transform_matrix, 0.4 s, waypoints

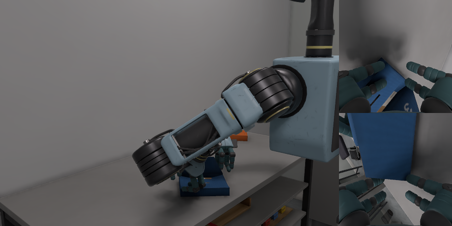R 381 -90 42, -39 38 -84, 60 -59 -54, 36, tips 19 -26 111, 19 26 111, -19 27 111, -19 -26 111. L 445 88 34, 53 5 -85, 84 10 53, 36, tips 19 26 110, 19 -26 111, -19 -24 108, -19 26 111. Base. Camera -268 865 496, 68 -70 -20, -72 -70 -1
right matrix: 0.697 0.600 -0.392 0.381 0.717 -0.587 0.376 -0.090 -0.005 -0.544 -0.839 0.042; gripper: 0.036; thumb: 0.019 -0.026 0.111; index: 0.019 0.026 0.111; middle: -0.019 0.027 0.111; ring: -0.019 -0.026 0.111
left matrix: -0.115 0.843 0.525 0.445 0.993 0.104 0.051 0.088 -0.012 0.528 -0.849 0.034; gripper: 0.036; thumb: 0.019 0.026 0.110; index: 0.019 -0.026 0.111; middle: -0.019 -0.024 0.108; ring: -0.019 0.026 0.111
base: 0.000 0.000 0.000

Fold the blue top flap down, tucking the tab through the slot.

right matrix: 0.696 0.599 -0.396 0.381 0.718 -0.585 0.377 -0.072 -0.005 -0.546 -0.837 0.062; index: 0.019 0.027 0.110; middle: -0.019 0.028 0.111; ring: -0.019 -0.026 0.110
left matrix: -0.120 0.835 0.537 0.447 0.993 0.099 0.068 0.090 0.003 0.541 -0.841 0.024; index: 0.019 -0.027 0.110; middle: -0.019 -0.051 0.116
